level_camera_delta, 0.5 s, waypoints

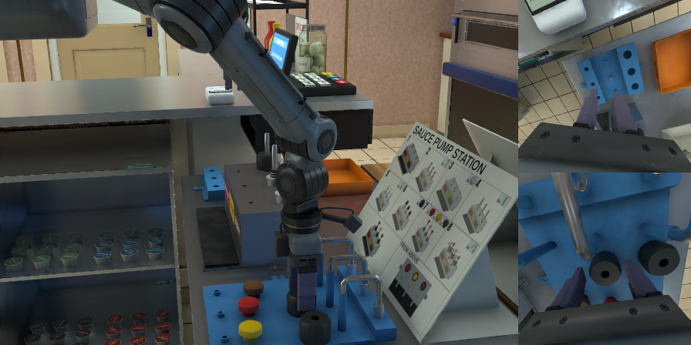R 64 526 944, 0 100 0, 15 0 -99, 66. L -73 286 1681, 0 100 0, 93 0 -36, 26. Base. Camera 561, -1 31 95, 100 2 0

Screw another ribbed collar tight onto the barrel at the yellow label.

R500510500500500500481 L500500500 B500500500
